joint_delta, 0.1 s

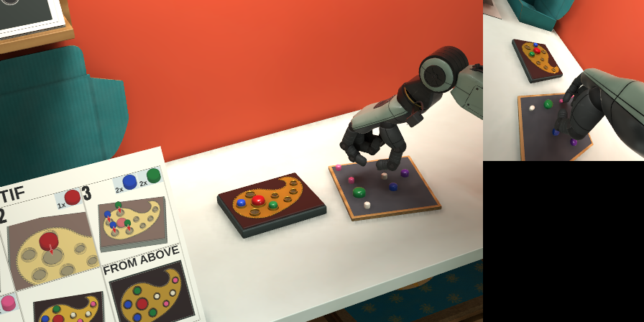R joints -43 5 107 3 -74 -5, 446 379 65, 1 1 -100, 67 74 1, 8, tips 22 37 129, 24 76 131, 8 52 89, -13 48 79. Torso joints 693. Camera -843 790 899, 85 -10 -51, -16 -99 -7

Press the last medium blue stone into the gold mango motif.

R546467519537503439499t500500500i500500500m500500500r500500500
